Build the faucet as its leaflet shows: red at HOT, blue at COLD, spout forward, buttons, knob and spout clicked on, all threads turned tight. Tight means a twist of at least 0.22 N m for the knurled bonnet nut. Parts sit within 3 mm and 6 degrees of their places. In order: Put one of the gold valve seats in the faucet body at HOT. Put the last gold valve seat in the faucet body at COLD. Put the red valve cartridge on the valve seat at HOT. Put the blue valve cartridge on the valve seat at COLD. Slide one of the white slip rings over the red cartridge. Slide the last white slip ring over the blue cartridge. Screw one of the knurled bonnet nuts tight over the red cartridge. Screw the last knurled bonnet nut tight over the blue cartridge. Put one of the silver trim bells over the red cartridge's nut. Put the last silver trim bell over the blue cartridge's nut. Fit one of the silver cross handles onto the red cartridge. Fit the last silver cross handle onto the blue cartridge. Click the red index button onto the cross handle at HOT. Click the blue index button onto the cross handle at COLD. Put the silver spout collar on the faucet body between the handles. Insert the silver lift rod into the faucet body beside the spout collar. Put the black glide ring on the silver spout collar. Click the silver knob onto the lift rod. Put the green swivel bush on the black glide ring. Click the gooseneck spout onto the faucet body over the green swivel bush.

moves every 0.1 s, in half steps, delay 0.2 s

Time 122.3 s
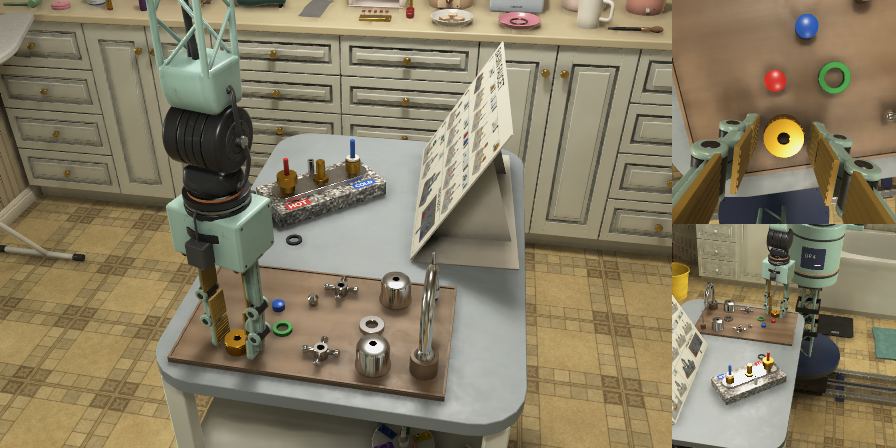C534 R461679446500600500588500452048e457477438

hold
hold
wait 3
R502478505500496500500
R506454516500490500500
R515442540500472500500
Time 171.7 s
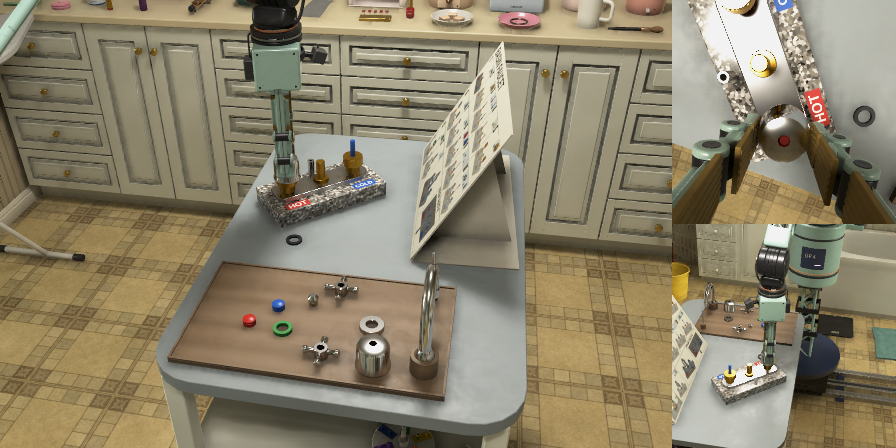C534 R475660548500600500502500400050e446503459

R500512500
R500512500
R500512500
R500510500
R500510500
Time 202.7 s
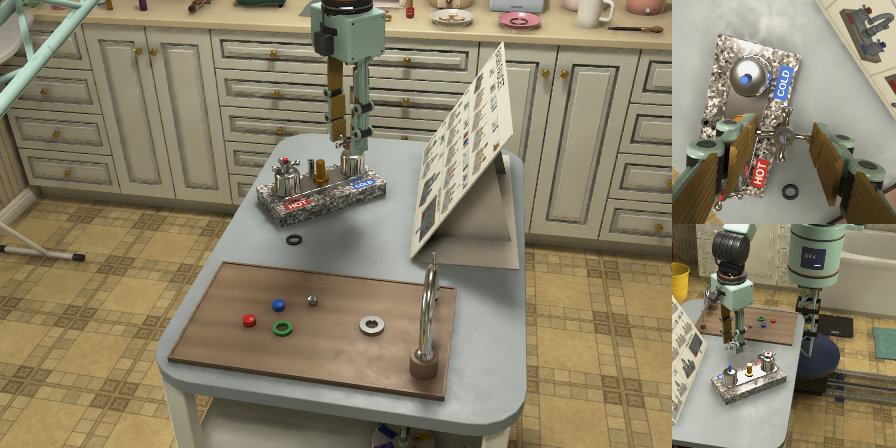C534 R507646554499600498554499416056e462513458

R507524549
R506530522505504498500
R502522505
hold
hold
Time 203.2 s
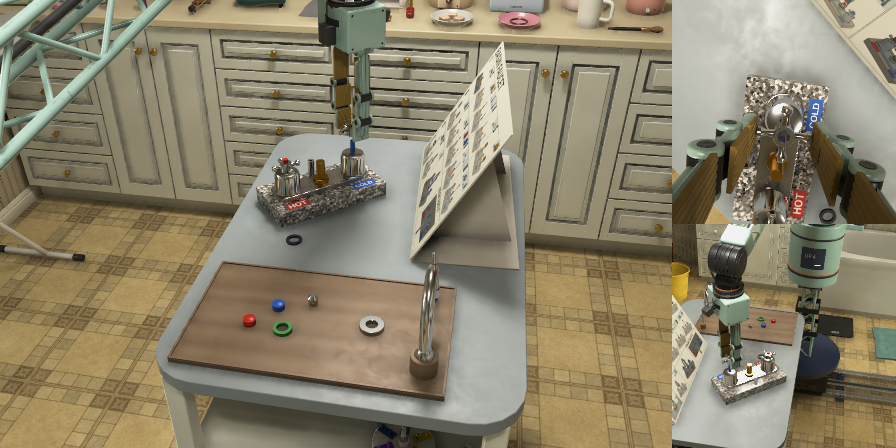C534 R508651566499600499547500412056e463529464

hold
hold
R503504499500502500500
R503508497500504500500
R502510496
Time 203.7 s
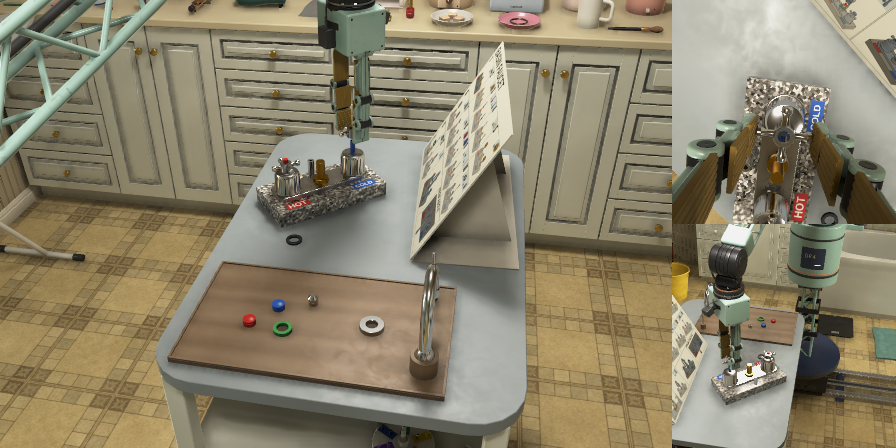C534 R508651566500600500547500412056e463528463

R501510498
R500510500
R500512500
R500514500
R500512500
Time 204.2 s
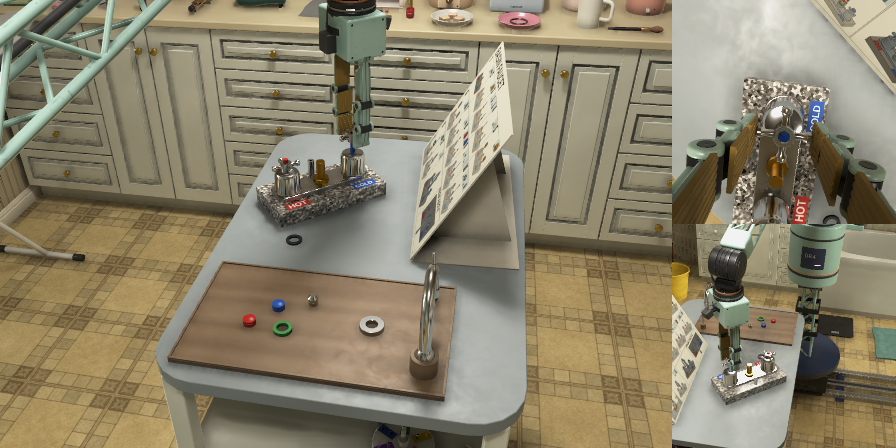C534 R508654565499600500546500411056e463530463

R500512500
R500512500
R500512500
R500512500
R500512500
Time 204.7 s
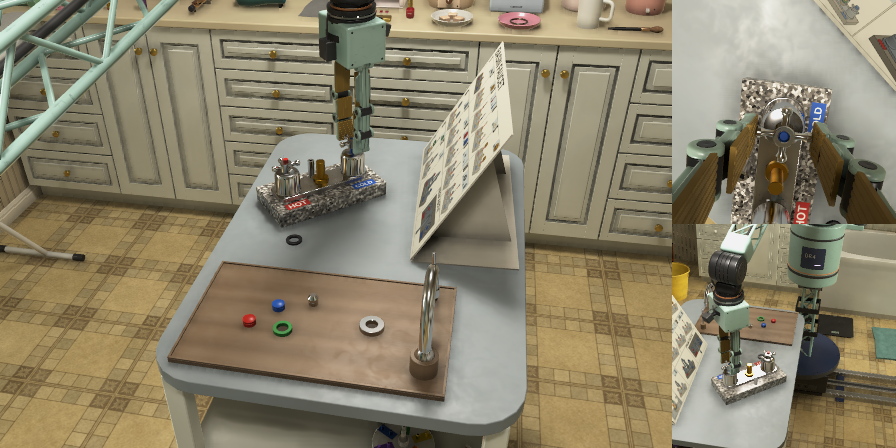C534 R508657565500600500546500411056e463531464

R500512500
R500508500
hold
R502500501
hold
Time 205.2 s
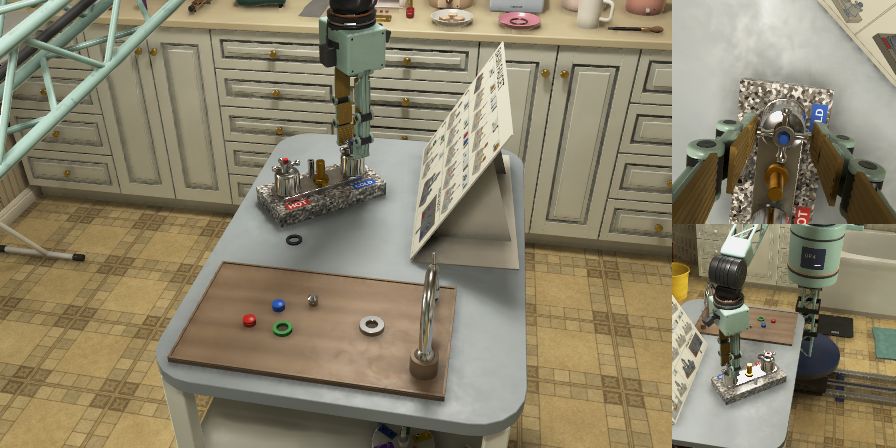C534 R508659565500600500546500411056e464533464

R500500500500500500511
R500500500
hold
hold
hold
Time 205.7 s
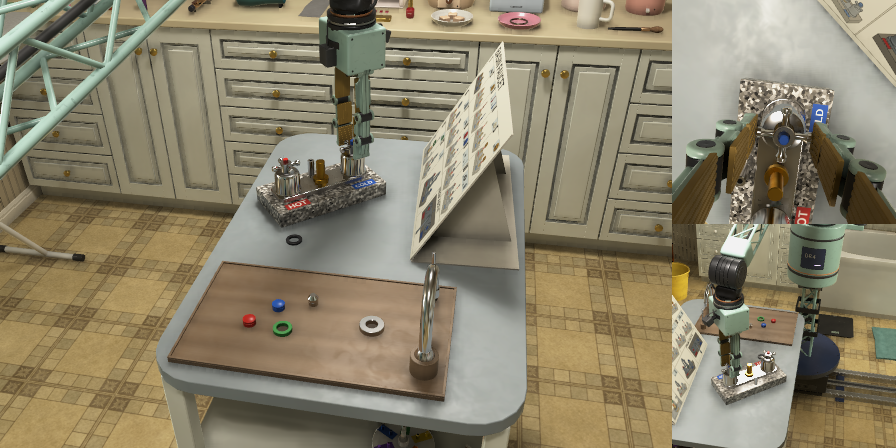C534 R508659565500600500546500411067e464533464

hold
R500476500
R500450500
R498418495
R494408484500500500495
R485410460
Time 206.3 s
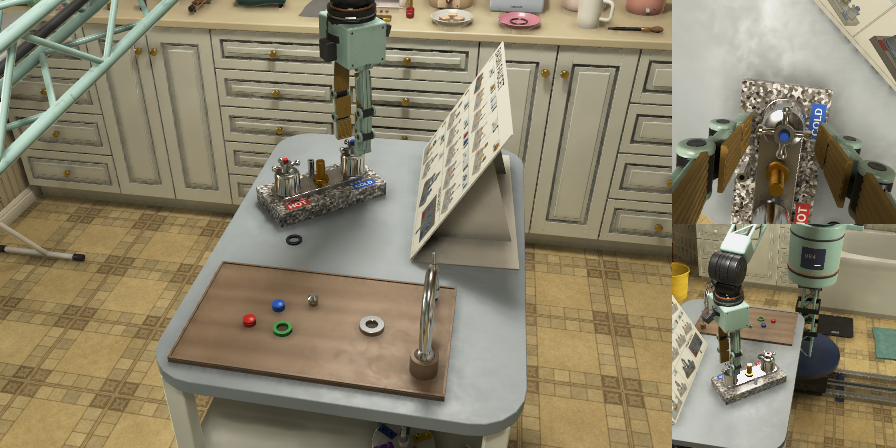C534 R508652565500600500546500411067e463527463

R475424437498500499491
R466456417497500501500
R461486404497500501496
R458510396
R458520398497500503495
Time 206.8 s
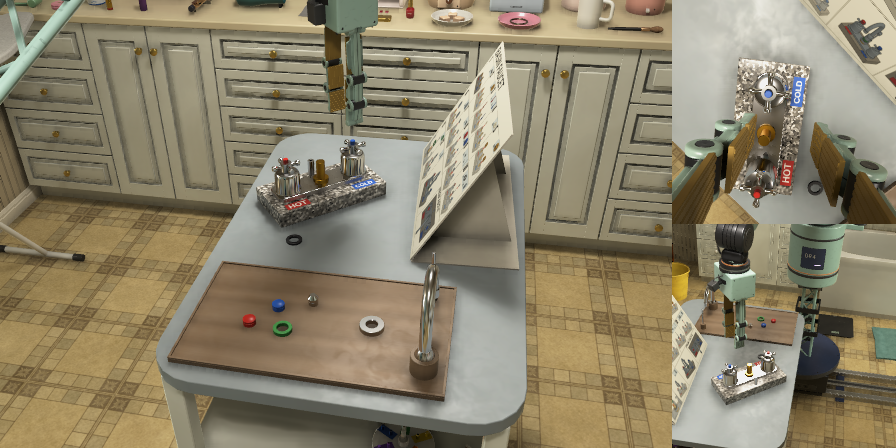C534 R502635551501600502546501411056e458496451

R457528400
R459530399495500502496
R458530398
R458530398495500502496
R459532399
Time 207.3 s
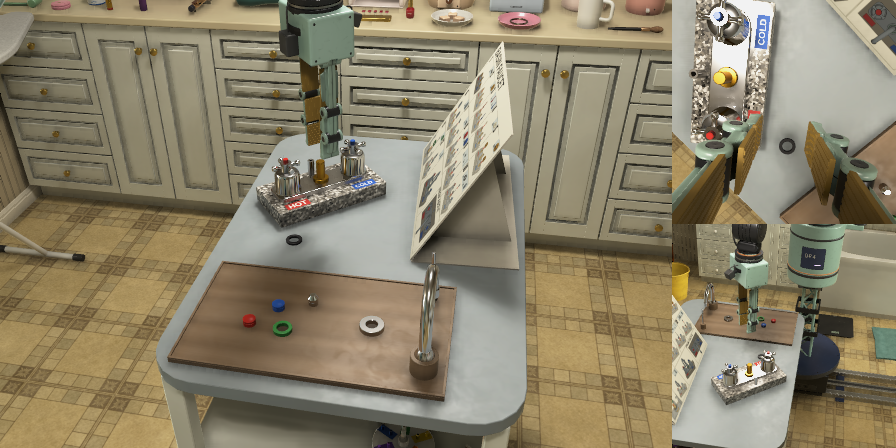C534 R492641525501600502546502411045e454478441

R459532399495500502496
R459530401
R457530400495500502496
R459530401
R459530399
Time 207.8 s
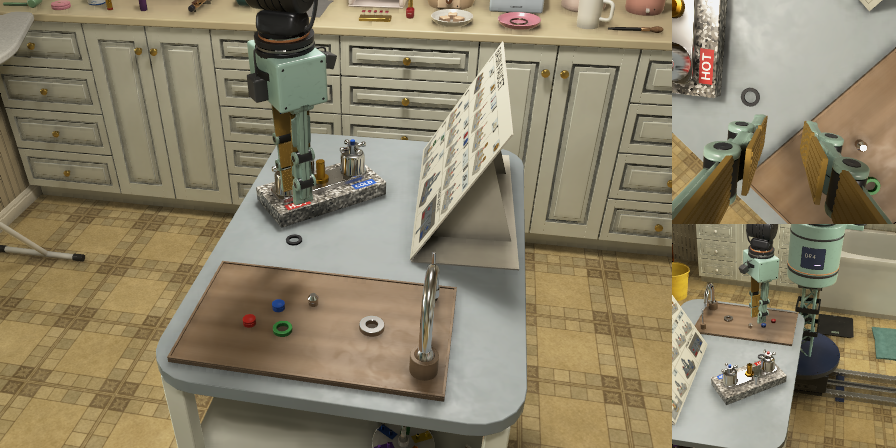C534 R481649499501600502546501411034e451468434

R459530399
R459530401497500503500
R460534403
R463542410
R471552428
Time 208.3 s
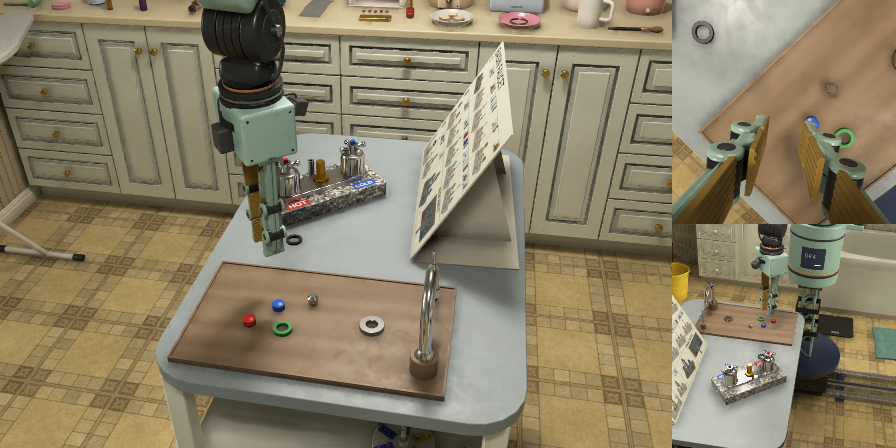C534 R470657473500600502546502411033e450464430

R480558452
R489552475
R496538489
R499518497
hold
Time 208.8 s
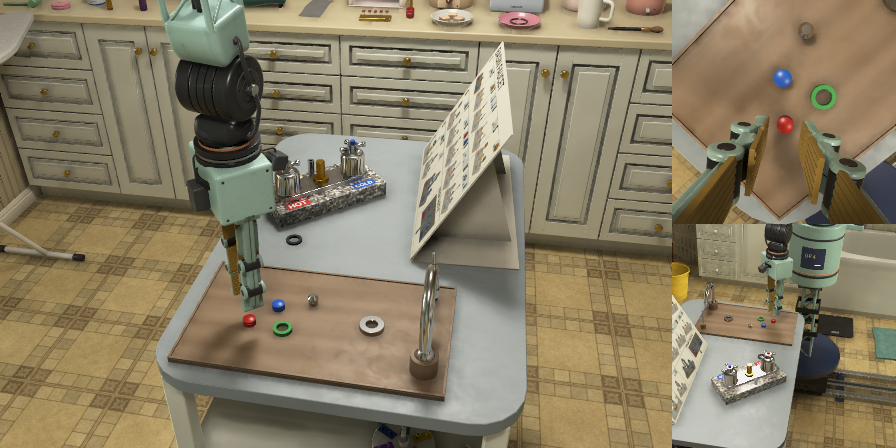C534 R464670460500600501546501411033e453471435

R499500502
hold
hold
hold
R500512500
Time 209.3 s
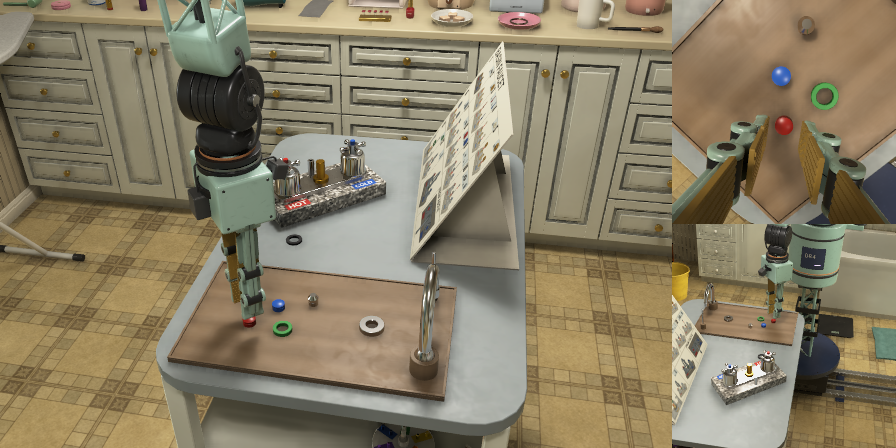C534 R464671460499600500546500411033e453472436

R500526500
R500534500
R500532500
R500524500501500498500
R500518500
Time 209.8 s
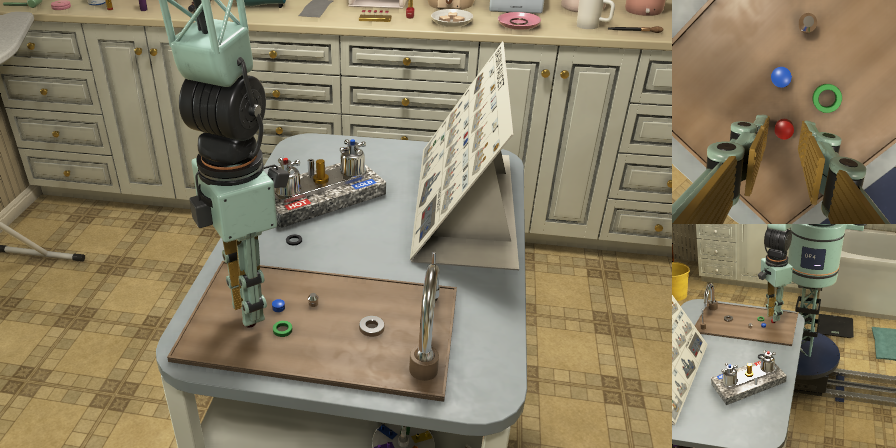C534 R464676460499600500546500411033e455477439

R498508499
hold
hold
R500500500500500500467
hold
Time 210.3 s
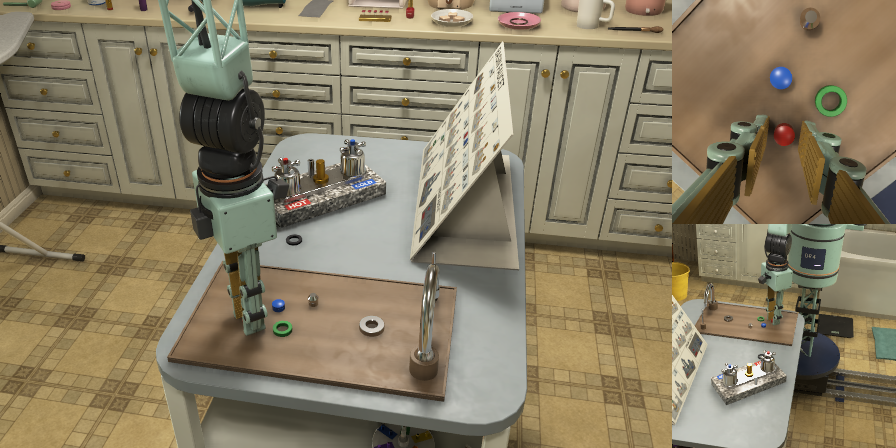C534 R464680460500600500546500411033e455479441

hold
hold
hold
hold
hold
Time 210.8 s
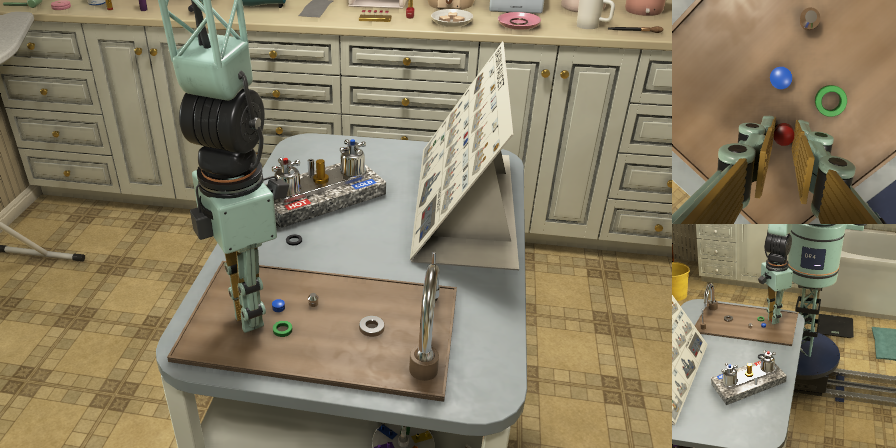C534 R464680460500600500546500411019e455479441

hold
R501478507
R503454519
R506444551
R510454581
R513464604
R513464609
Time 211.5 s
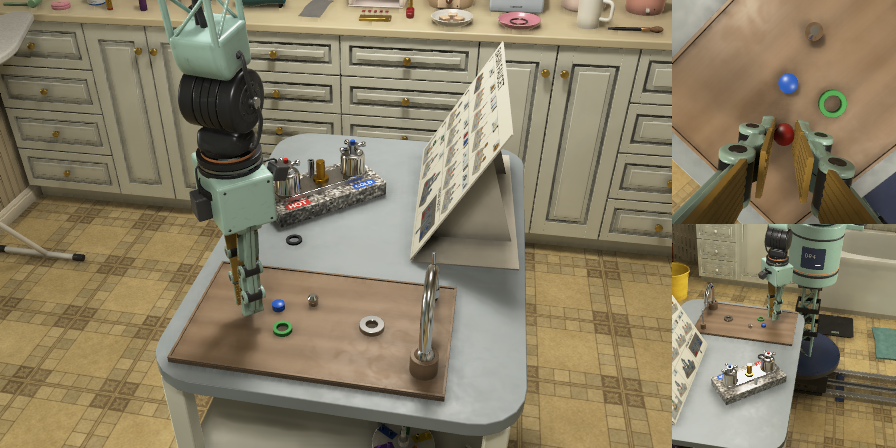C534 R465671467500600501546501411019e451473437

R514466611
R514468611
R514466611
R514466611
R512466610
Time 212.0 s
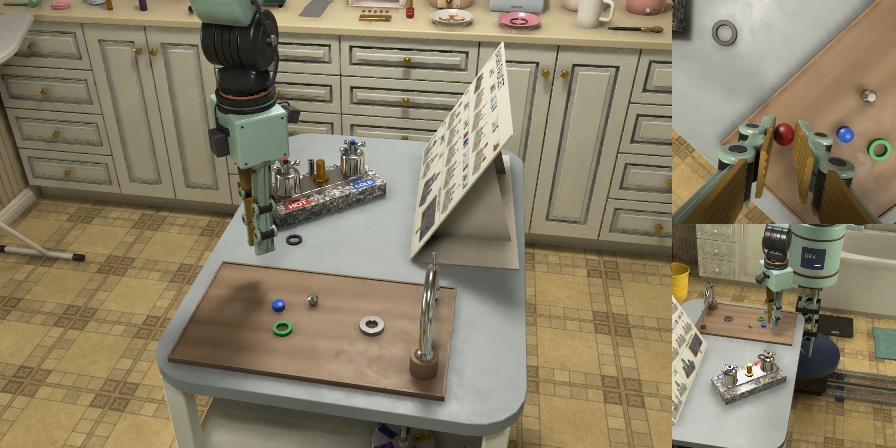C534 R469662494500600498546499411019e447476441

R512468610
R513468609
R515466609
R513468609504500500500
R511470608
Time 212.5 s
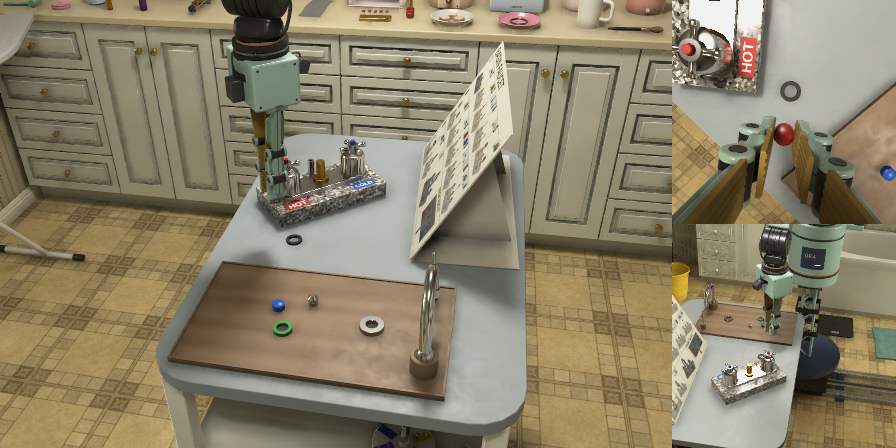C534 R472652523500600498546498411019e445484448

R510484596
R511500579
R508518547
R503526519
R500520504
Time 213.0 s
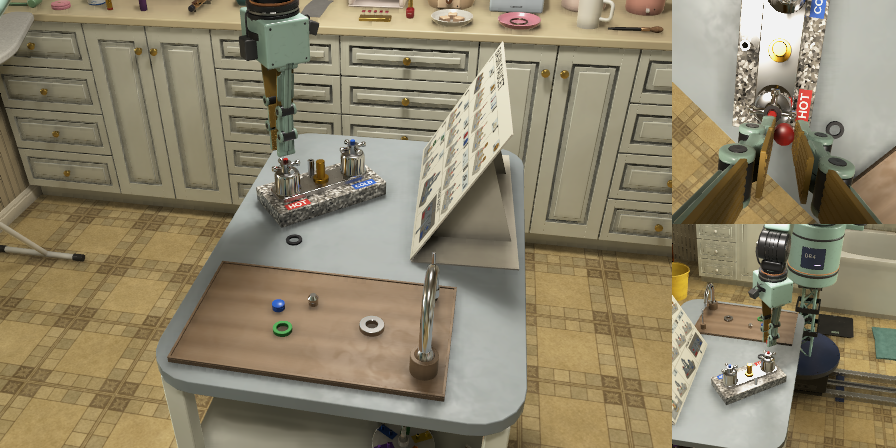C534 R475648546499600498546498411019e445497456

R500510500
hold
hold
hold
R500504500
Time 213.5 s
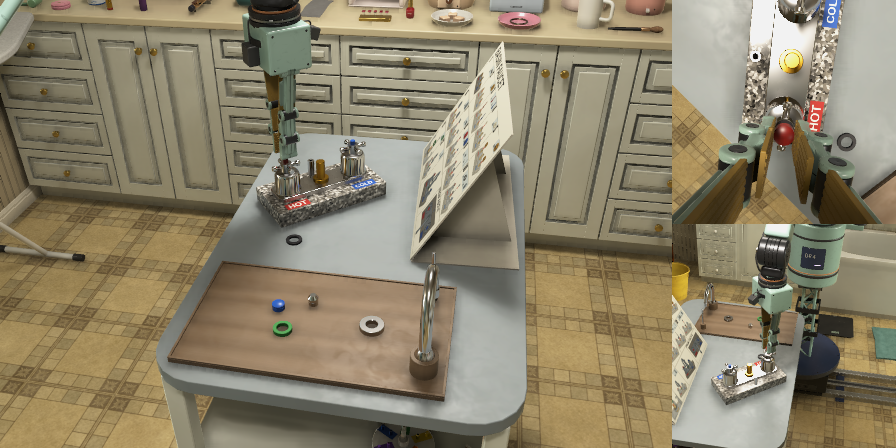C534 R475651548500600500546500411019e445497457

R500508500
R500512500
R500512500
R500512500
R500512500
R501512498
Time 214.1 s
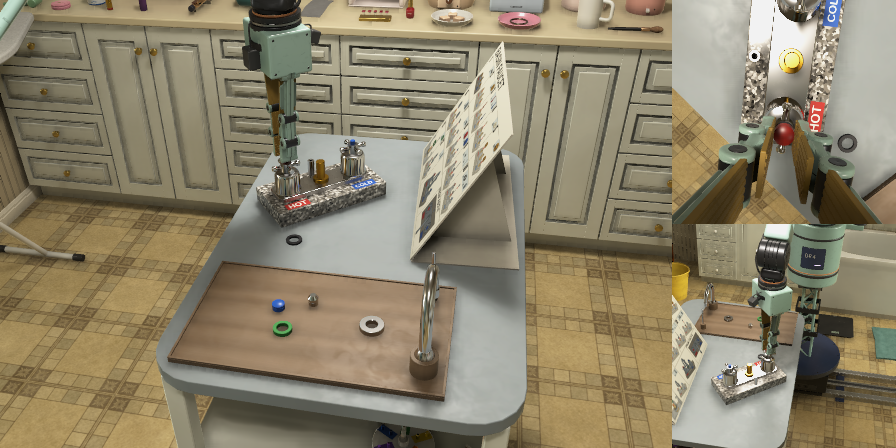C534 R475653548500600500546500411019e445499458

R500512500
R500514500
R500514500
R500500500
hold
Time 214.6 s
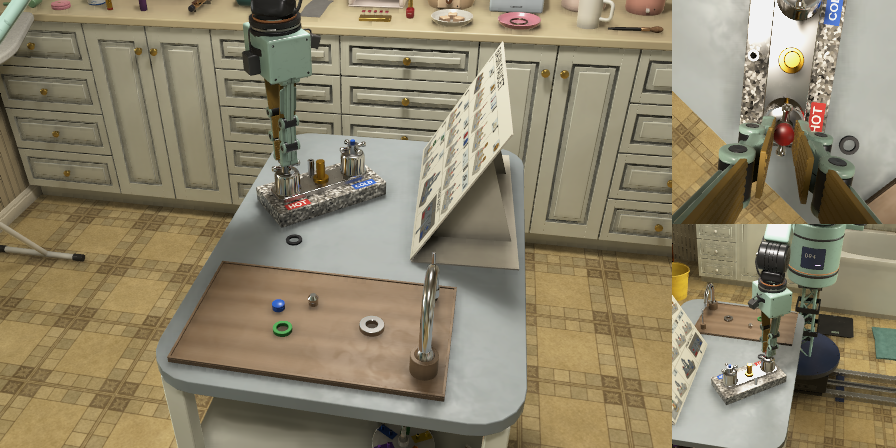C534 R475655548500600500546500411019e445500458

hold
hold
hold
hold
R500496500
R500492500
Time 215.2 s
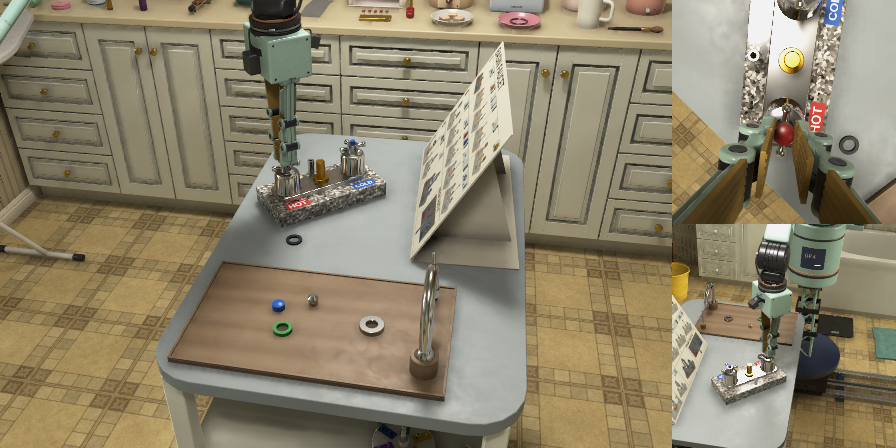C534 R475655548500600500546500411019e445499458

hold
hold
hold
hold
hold
R500494500
R500498500500500500510
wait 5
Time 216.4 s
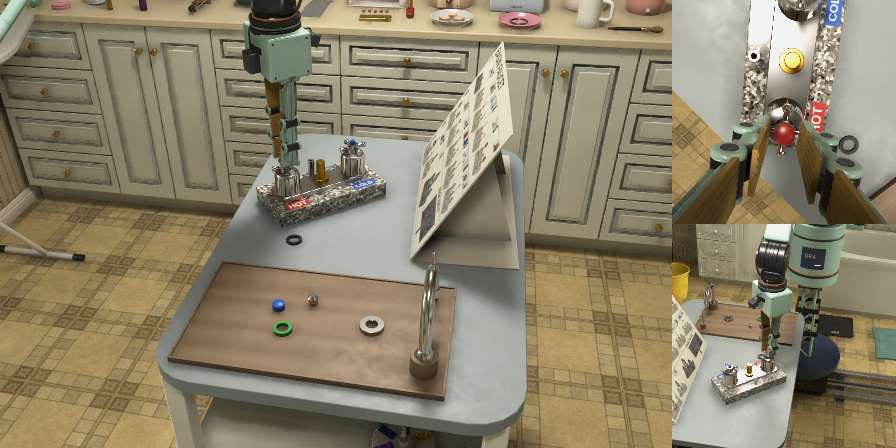C534 R475654548500600500546500411030e445499458

hold
R501478498
R500456491
R499446462500494500500
R500462430499486502500
R503488405499482502500
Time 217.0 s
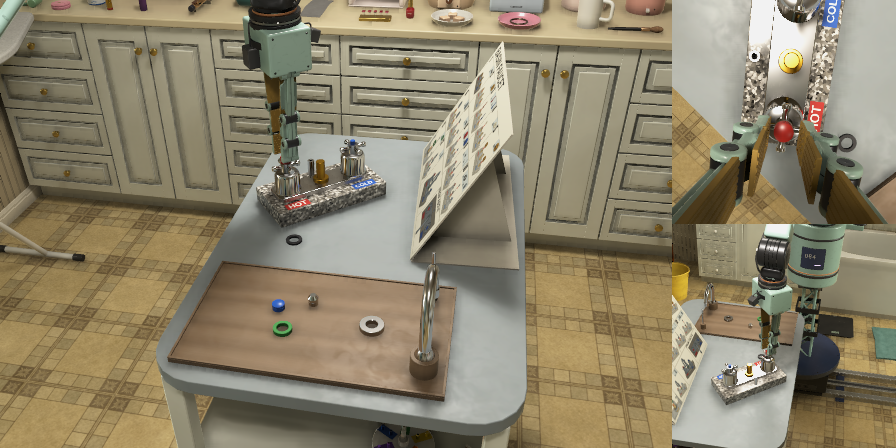C534 R475649546500600500546500411030e445493454

R501510393497480501500
R499524393497480501500
R499526393497480501503
R502524392496480500500
R499524393496478500500
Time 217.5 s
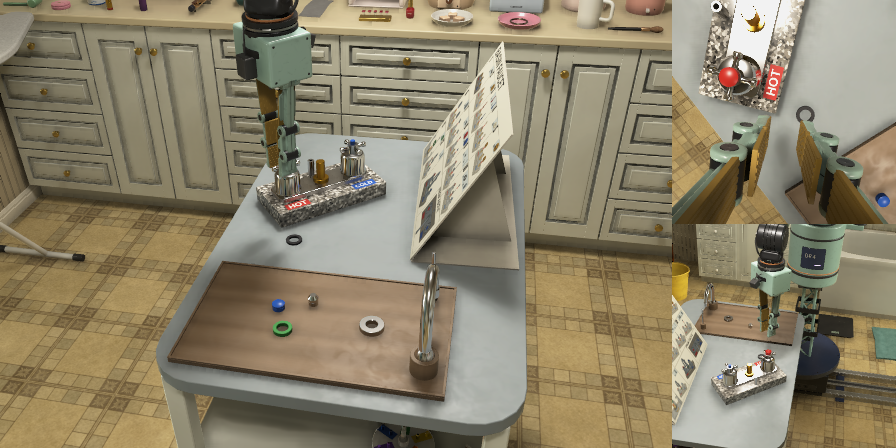C534 R475649522500600502560501420030e447478443

R499526393496478500500
R502524392496480500500
R502524392496480500500
R499526393496480500500
R500530395496480500500
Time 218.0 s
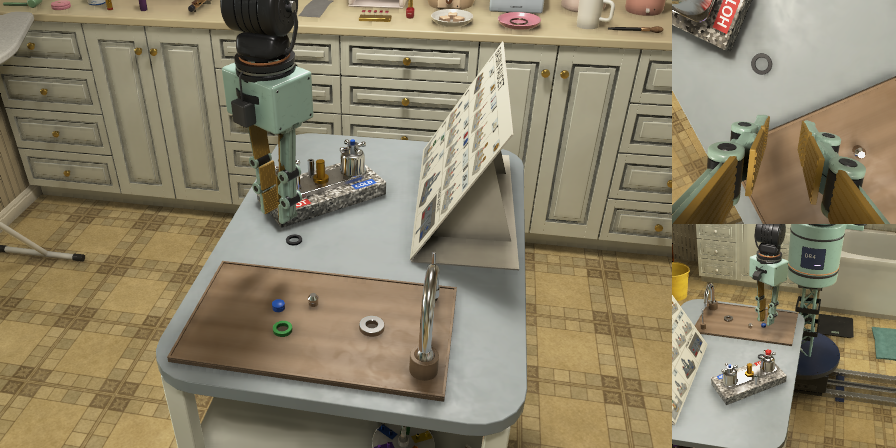C534 R475655494500600502574501433033e451470435

R501538404496482500500
R499550428496486500500
R498556451496492500500
R498550475
R500536491
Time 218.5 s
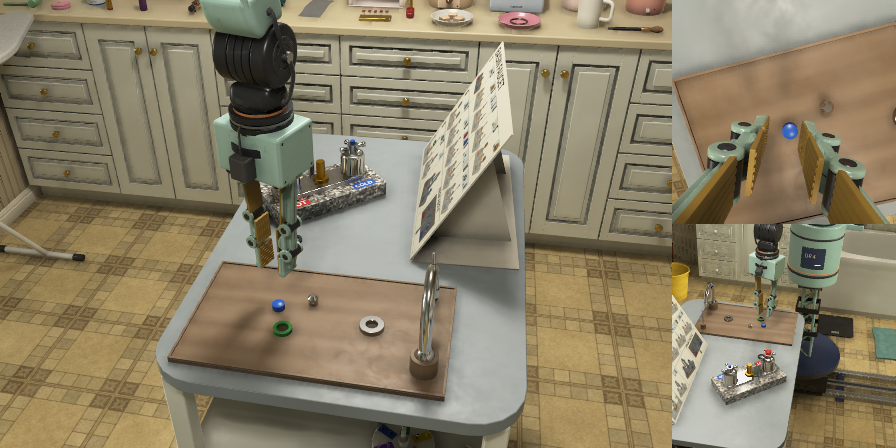C534 R475665470500600501584501445033e457471433

R501516498
hold
hold
hold
R499514502500498500500
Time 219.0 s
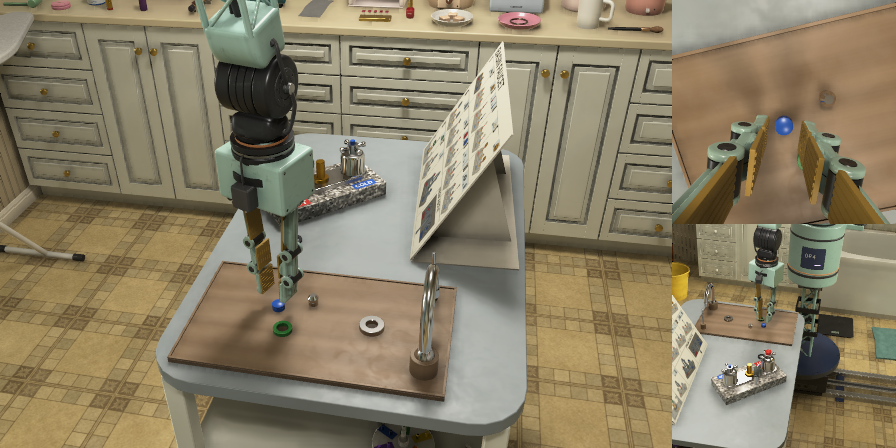C534 R475671468500600500584500446033e458475436

R500526500
R500536500
R500534500502500501500
R500526500
R502516501
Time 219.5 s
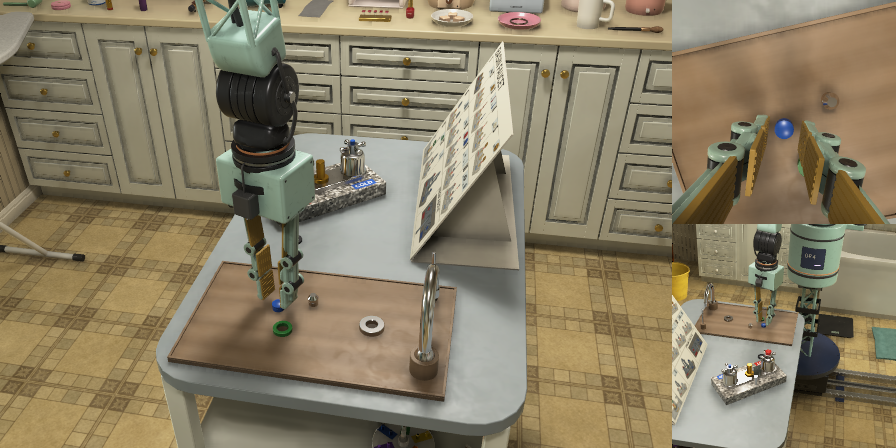C534 R475677468500600499584500446033e460480439

R500508500
hold
hold
hold
R500500500500500500467
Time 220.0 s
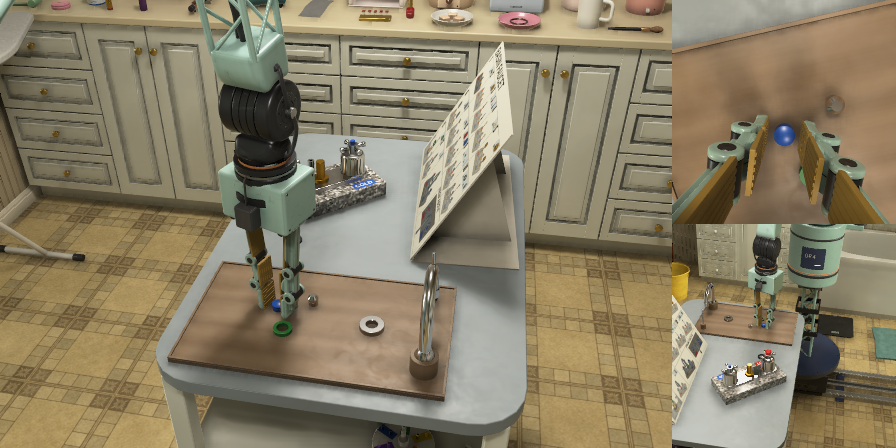C534 R475680469500600500584501446033e461482440

hold
hold
hold
hold
hold
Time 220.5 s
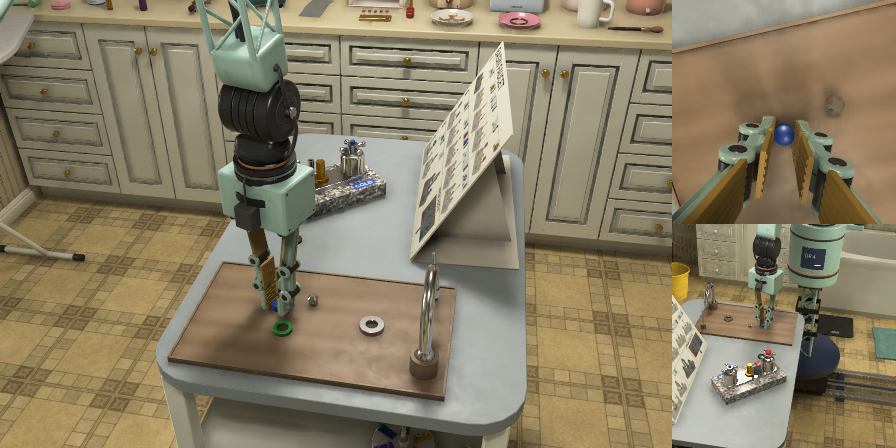C534 R475680469500600500584501446019e461482440

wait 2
R503478508
R506456520
R518446549
R527456582
R534466602
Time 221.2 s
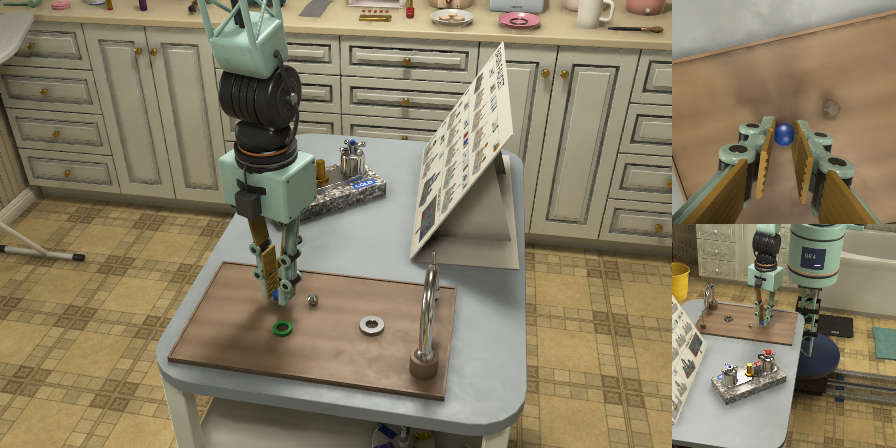C534 R477672473500600501584501446019e459477437

R536470608
R536470608
R537470608
R536470608
R537472608
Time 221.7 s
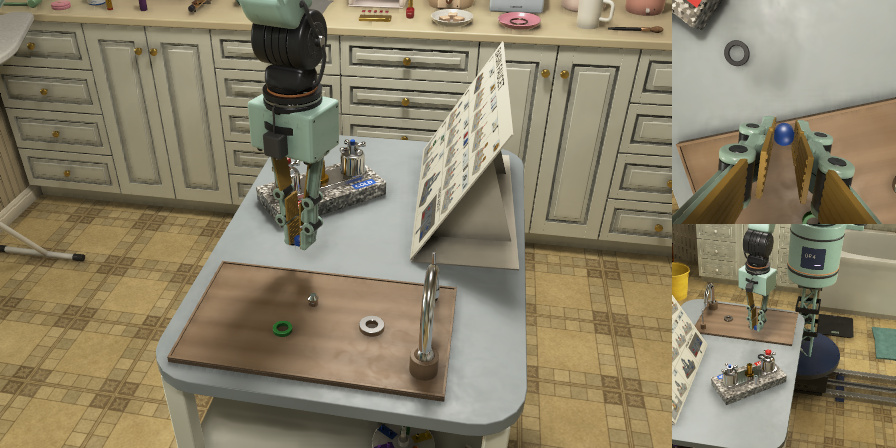C534 R486664500499600498584500446019e458482441

R536472608
R536472608
R536472608
R537472608
R537472610
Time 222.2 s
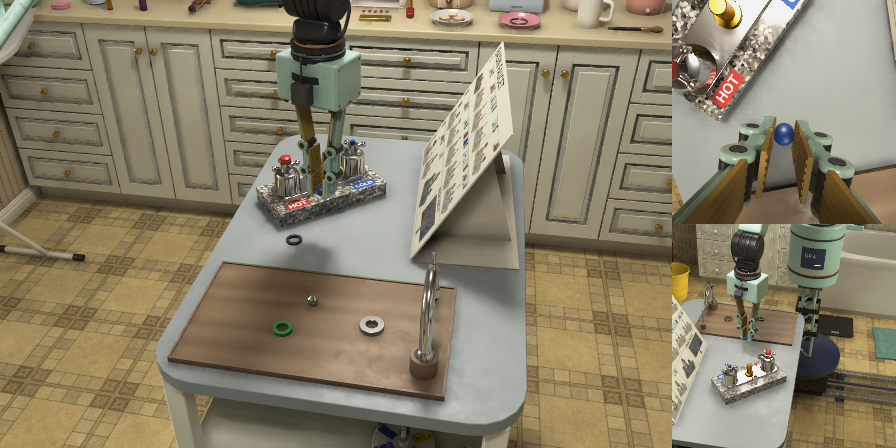C534 R495656527499600498584500446019e459493449

R535474609
R536474608
R535476605
R532488595
R526504579
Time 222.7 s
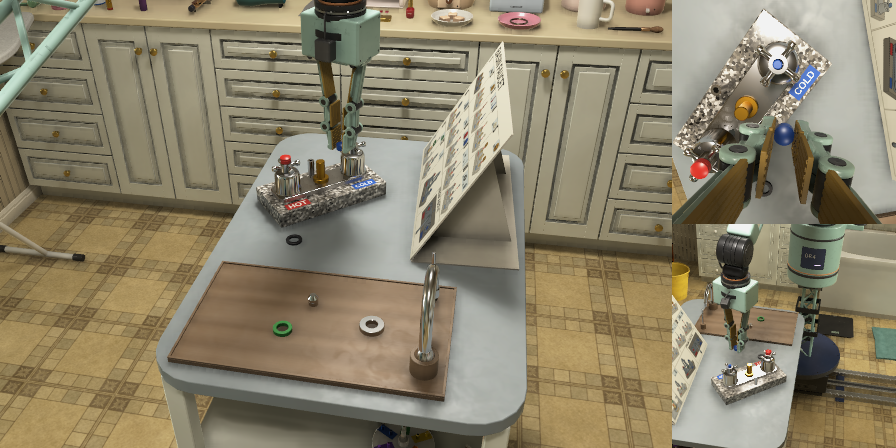C534 R504648554499600498584500446019e462513458

R518522549
R508530521
R502524505
R502508501503500499500
hold
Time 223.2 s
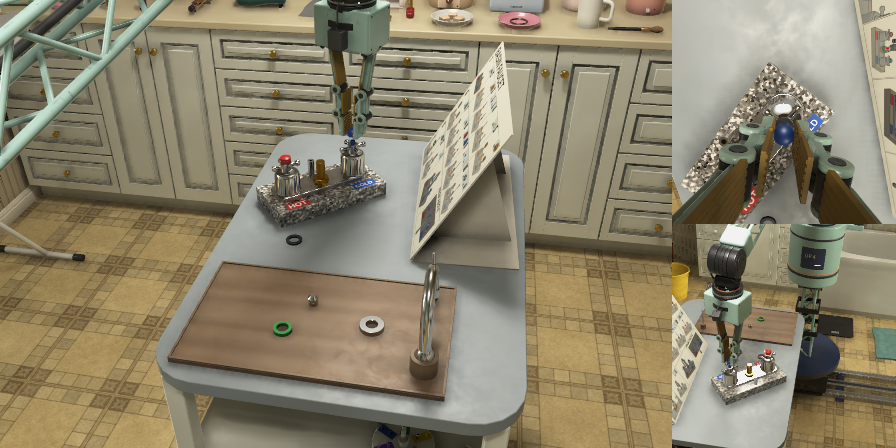C534 R508651565499600500584500446019e463529463

R500500500
hold
hold
hold
hold
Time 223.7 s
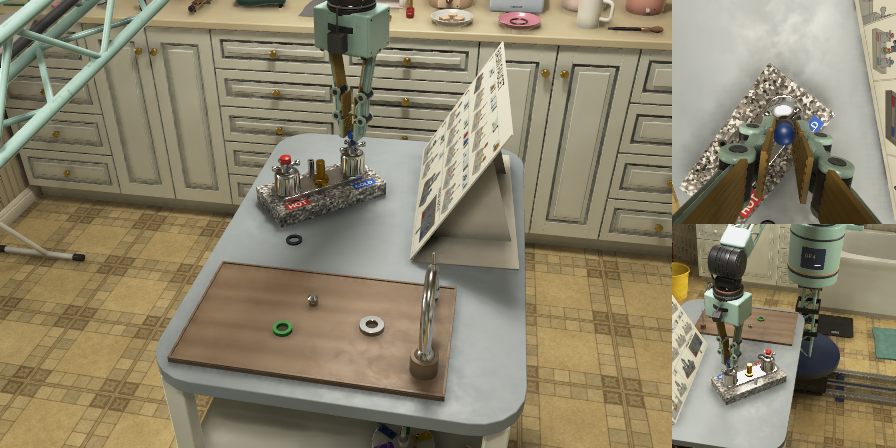C534 R508651565499600500584500446019e463529463

R500502500
hold
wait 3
R499504502
R499508502501500498500
R500512500
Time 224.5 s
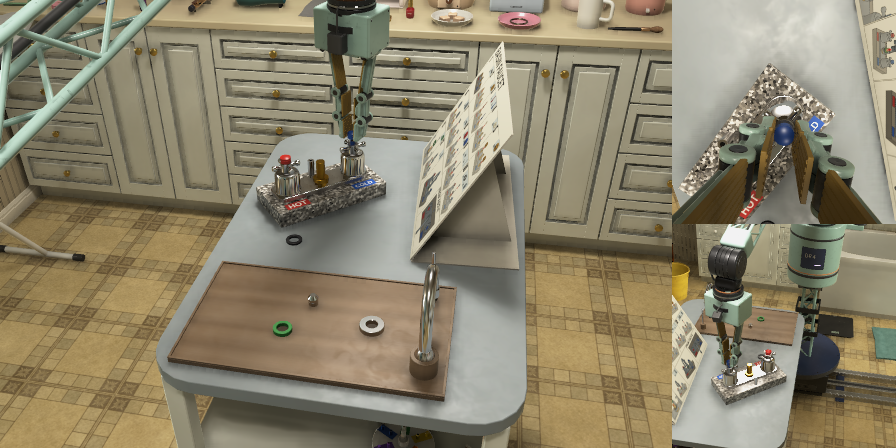C534 R508652565499600500584500446019e463529463

R500512500
R500512500
R500516500
R500518500
R500512500
